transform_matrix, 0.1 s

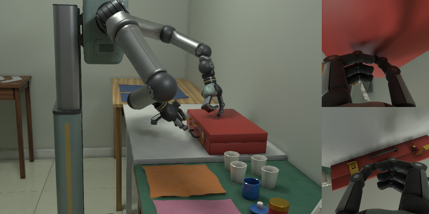R 392 -131 856, 72 16 -68, 3 96 27, 0, tips 0 -1 146, 23 11 108, 0 11 108, -23 11 108. L 578 -47 891, 18 -41 -90, 98 18 11, 0, tips 0 0 145, 23 -11 108, 0 -12 108, -23 -11 108. Base. Camera -29 -1598 1312, 20 95 -24, 98 -20 3
right matrix: -0.695 0.034 0.718 0.392 0.213 0.964 0.161 -0.131 -0.686 0.265 -0.677 0.856; gripper: 0.000; thumb: 0.000 -0.001 0.146; index: 0.023 0.011 0.108; middle: 0.000 0.011 0.108; ring: -0.023 0.011 0.108
left matrix: -0.119 0.977 0.175 0.578 0.894 0.182 -0.408 -0.047 -0.431 0.108 -0.896 0.891; gripper: 0.000; thumb: 0.000 0.000 0.145; index: 0.023 -0.011 0.108; middle: 0.000 -0.012 0.108; ring: -0.023 -0.011 0.108
base: 0.000 0.000 0.000

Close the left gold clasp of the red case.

right matrix: -0.694 0.035 0.720 0.394 0.214 0.964 0.160 -0.089 -0.688 0.265 -0.676 0.872; thumb: 0.000 0.000 0.145; middle: 0.000 0.012 0.108
left matrix: -0.121 0.978 0.168 0.575 0.898 0.180 -0.401 -0.046 -0.422 0.102 -0.901 0.881; thumb: 0.000 0.006 0.148; index: 0.023 -0.011 0.109; middle: 0.000 -0.011 0.108; ring: -0.023 -0.012 0.108
